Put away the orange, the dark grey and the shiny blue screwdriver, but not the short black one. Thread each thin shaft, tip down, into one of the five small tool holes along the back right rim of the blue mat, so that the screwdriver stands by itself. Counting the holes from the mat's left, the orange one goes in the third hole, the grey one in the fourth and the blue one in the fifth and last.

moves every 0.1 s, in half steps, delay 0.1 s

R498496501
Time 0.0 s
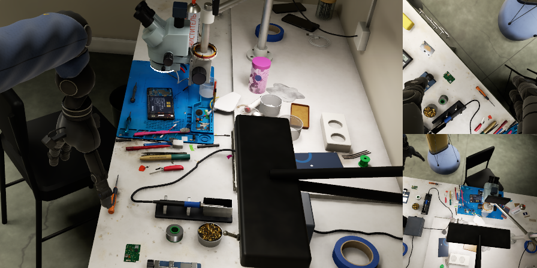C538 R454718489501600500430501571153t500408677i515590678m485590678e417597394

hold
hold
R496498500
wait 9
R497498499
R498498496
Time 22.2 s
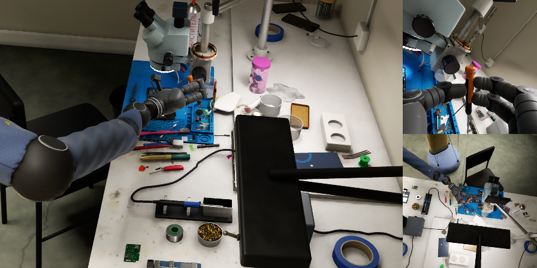C538 R517737615561512578571447453008t500484657i515514659m485513660e442676450

R509514516510502498500
R509512516505500498500e498520534
R509512516
R508510514
R504506509
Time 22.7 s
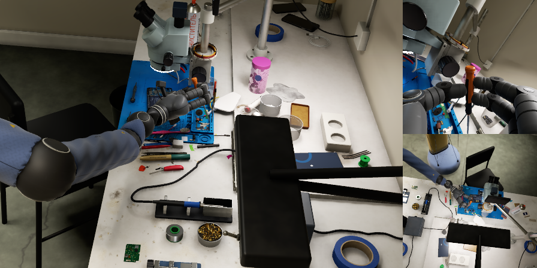C538 R520742619562504579571453447008t500484657i515514659m485513660e441684459

R501500506
hold
hold
hold
R499502503
R499508507498502501500
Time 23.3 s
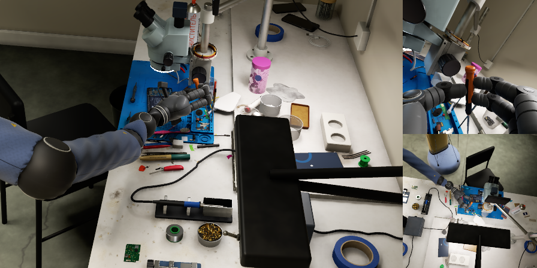C538 R521743621562504579570453447008t500484657i515514659m485513660e440685460

R498512510
R500510509498502501500
R500510509
R498510510498502501500
R499510507
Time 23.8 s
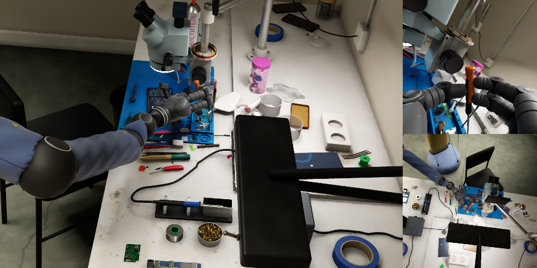C538 R521747623563505578570453447008t500484657i515514659m485513660e440687463

R504506505
R507504501
R504504500
hold
R499502498
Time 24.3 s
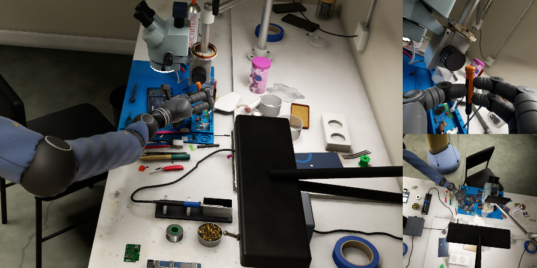C538 R523749624563506577570453446008t500484657i515514659m485513660e440689466

Re501500508
hold
hold
R496500500
R494498501
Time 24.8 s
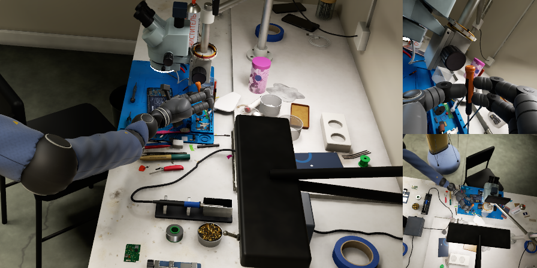C538 R523749624563506577570453446008t500484657i515514659m485513660e440688466

R492498501
hold
hold
hold
R499496498503498503500
R502494495508498508500
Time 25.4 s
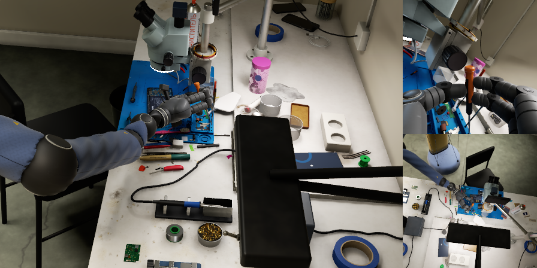C538 R522749624563506577570452446008t500484657i515514659m485513660e440688466

R509490490511500515500
R513490485516500521500
R519490483519500524500
R519492483519500524500e497504493
R519494483518500525500e499502494
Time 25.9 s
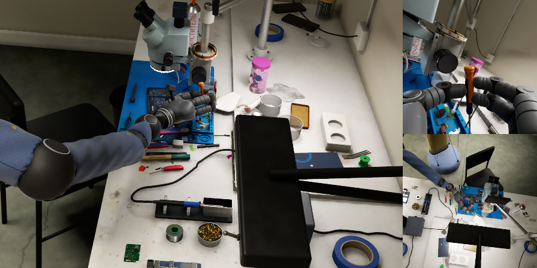C538 R525747622562506578576469442007t500484657i515514659m485513660e439689463

R519498483518500525500
R521500482517500523500e489522490
R520502480519500522500e484532489
R514504483514500518500e483534490
R508506488510500513500e487528495
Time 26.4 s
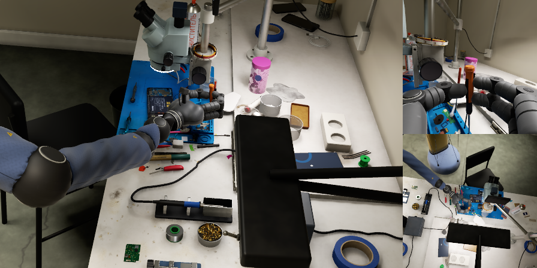C538 R531746618561506579579495439007t500484657i515514659m485513660e438691459

R504506494e492520501
hold
hold
hold
R496504500
R496500500e492514501
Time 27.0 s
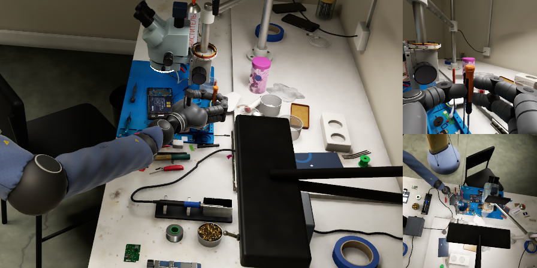C538 R533746616561506579579503439007t500484657i515514659m485513660e436694458

R496494500e490518498
R494490501498500496500e493516499
R489488505493500490500e496508502
R483486510488500483500t500510496i500490496m500490495e501500506
R475488513483500477500e502496510
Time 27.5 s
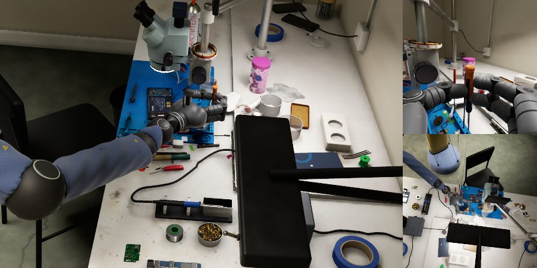C538 R532745616561507579579500439006t500485657i515514659m485512660e435696456

R472492515481500471500e503496512
R472496515478500470500e504496514
R472500515478500470500e504498514
R473500514478500470500e504496514
R475502513480500474500
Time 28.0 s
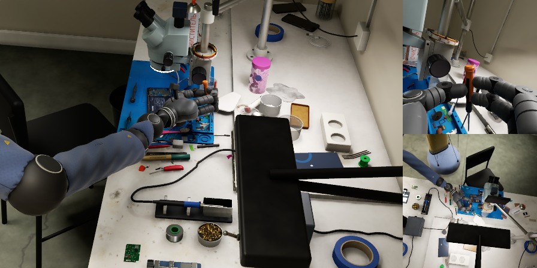C538 R526745620562506578576470442006t500484658i515513660m485512660e436694458

R482500508485500480500
R487502506492500488500
R493498503498500495500
hold
hold
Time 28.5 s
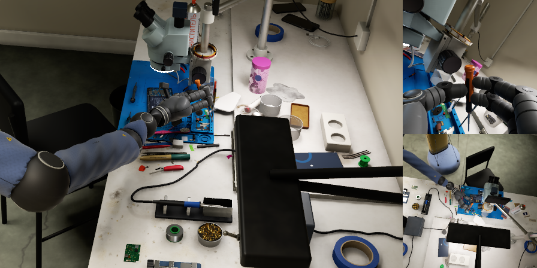C538 R522746622563505577570452446006t500484658i515513660m485512660e437693460

hold
R495500502501500502500
R493506503499500503500
R492508506499500503500
R492506506499502503500
R495506504
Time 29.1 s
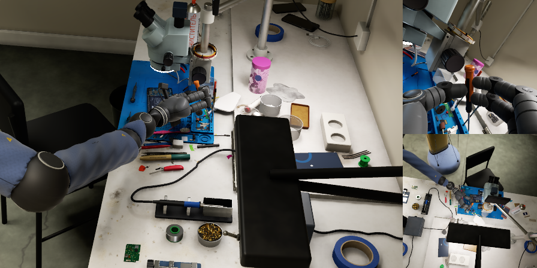C538 R521747623563507577571454446006t500484658i515513660m485512660e436694460

R501504502
R505504502
R505504502
hold
R499498498500500500500
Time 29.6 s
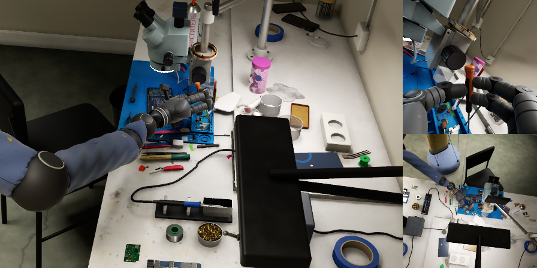C538 R522749624564507577570454446006t500484658i515513660m485512660e436695462

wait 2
R496498500
R492498501
R490498502
hold
R495496502
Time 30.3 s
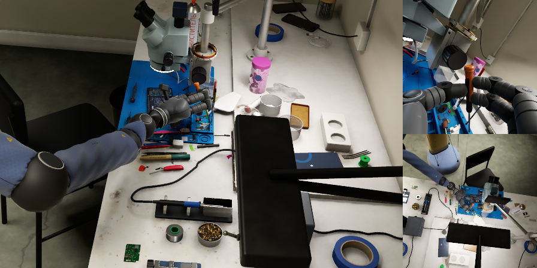C538 R521750624564507577570454446006t500484658i515512659m485512660e436696462

R496496502503500501500
R499494498504500505500
R502492495508500508500
R509490490511500515500e501498497
R514490487516500521500
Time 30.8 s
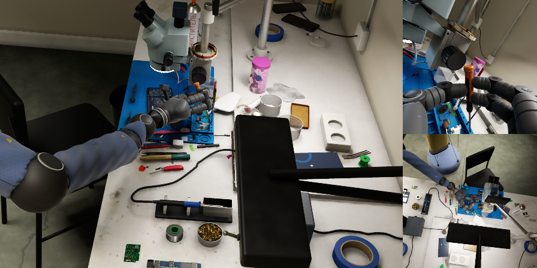C538 R522749623563507577572457445006t500484658i515512659m485512661e436696461

R519488483519500524500
R519492483519500524500
R519494483517500523500
R519496483518500525500
R520498480518500525500e498504495
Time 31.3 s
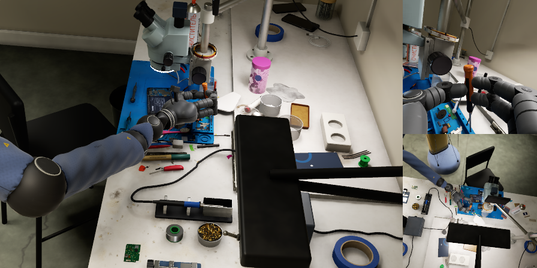C538 R526747620562507578578481440006t500484658i515512659m485513661e435696458

R518500481517500523500
R513500485514500518500
R509502490510500513500e491518500
R504498494e492516501
hold
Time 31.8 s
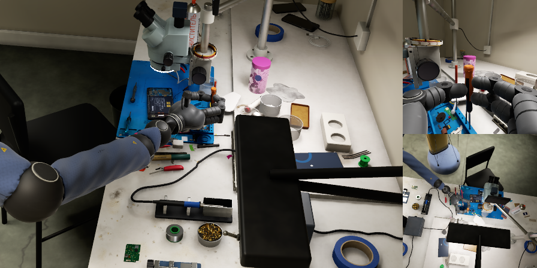C538 R531748616561508579579504439006t500484658i515512659m485512661e434698456

hold
hold
R497498499t500511493i500492495
R497500499e493514505
R498500501e489522505
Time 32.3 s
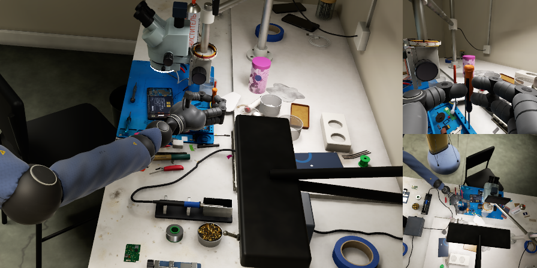C538 R532748615561508579579505439005t500484658i515512659m485512660e433698456

R496502502e487524506
R496502502
hold
R497498499
hold
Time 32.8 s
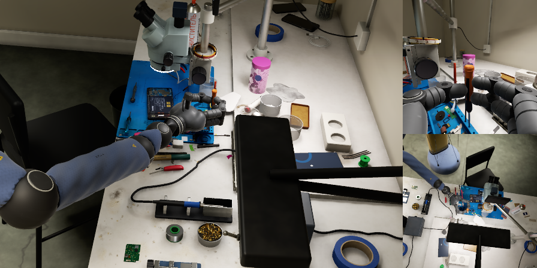C538 R531749615561508579579504439005t500484658i515512659m485512660e431702456

hold
Rt500508496i500494497m500493496
Rt500503499i500498499m500497499
Rt500499500i500501500m500501500
Rt500498500i500502500m500502500
Rt500497500i500503500m500504500
Rt500496500i500504500m500505500
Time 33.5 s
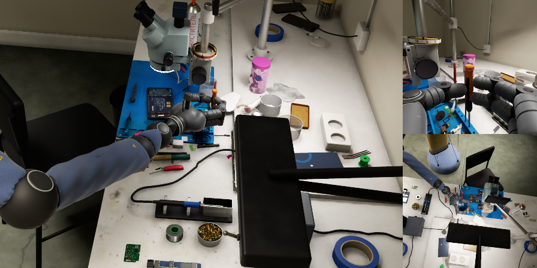C538 R531749615561508579579505439009t500482659i515514659m485514661e431702456

Rt500493499i500508500m500509499
Rt500495500
hold
hold
hold
Ri500501501
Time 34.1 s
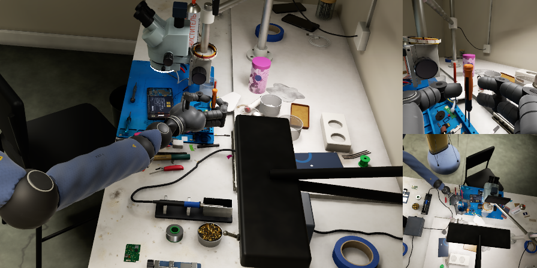C538 R531749615561508579579505439025t500476659i515522660m485523660e431702456

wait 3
R494494496
R490490491
R484484483
R481476476
R476472471
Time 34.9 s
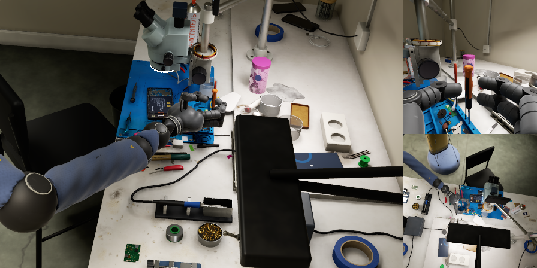C538 R529748613561508579579505439025t500476659i515523660m485523660e431701453

R475468469
R473470473e502478464
R473468475498500501500
R473468484492500501500
R474470490484500498500
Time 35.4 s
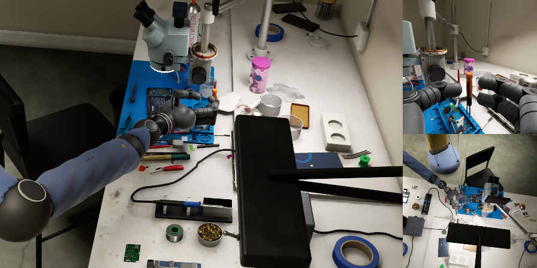C538 R523740606561509579579504438025t500476659i515523660m485523660e431696442

R470472500474498492500
R463478505464496488500
R454484510452492480500
R448488510439488472500e522448499
R442492513429482464500e526442508
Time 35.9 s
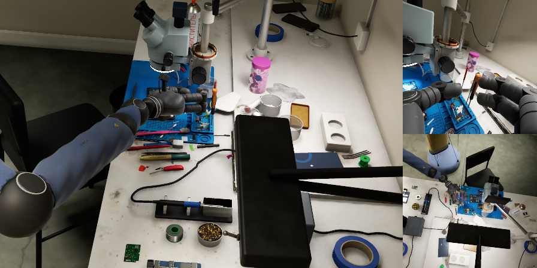C538 R514736606561526575579476444025t500476659i515523660m485523660e434686437

R442492513422474458500e527442516
R440494513419466455500e527446525
R440494513417460456500e527450536
R439494512418456458500e528448549
R440494513418450462500
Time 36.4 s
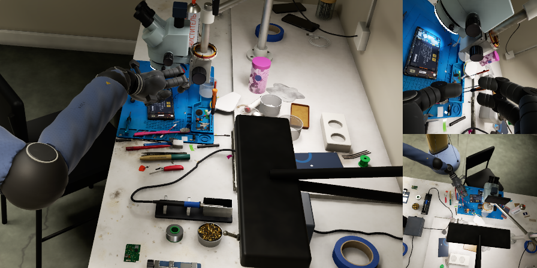C538 R499736608558552563565424503025t500476659i515523660m485523660e441672441

R440494513419446466500
R440494513420442468500
R440494513422438471500e528448588
R440494513424434477500e525442601
R440496513426430480500
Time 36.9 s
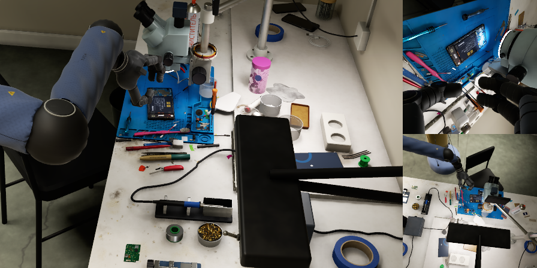C538 R484736611549574547518439577025t500476659i515523660m485523660e448659458

R440500513429428483500m500499500
R443508514431424487500
R446518515433422492500
R450530520437418495500e499468612
R457538526442416497500e495468612
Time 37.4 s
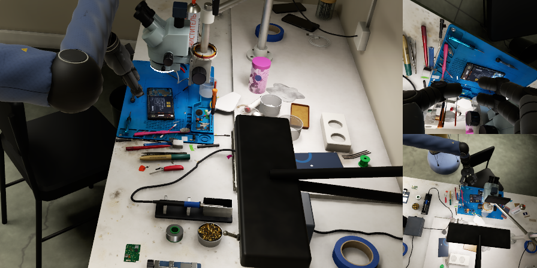C538 R470739614536590525451495587025t500476659i515523660m485522660e451648482

R465540535448416501500e490444620
R477542541455420502500e486432620
R489538544464426503500
R494540542470436502500
R498538545479448503500
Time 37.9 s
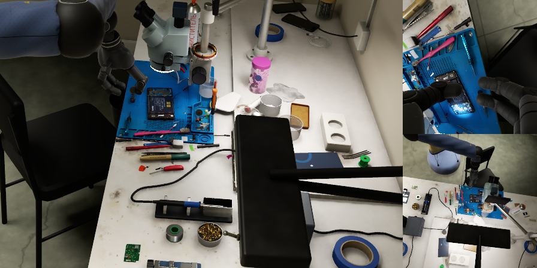C538 R464751623524597507407521529024t500476659i515523660m485522660e448635511

R496542545487460499500
R497542543493474499500
R495540544497486499500e479526557
R497532543499494498500e479522555
R497524543
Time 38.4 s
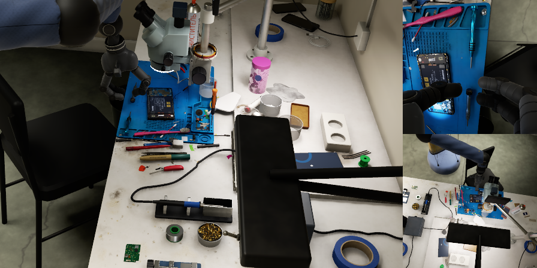C538 R464762634522597504402522501024t500476659i515523660m485522660e443639528

R497518537
R500506529502500499500
R497498519
R499496507
R497494503
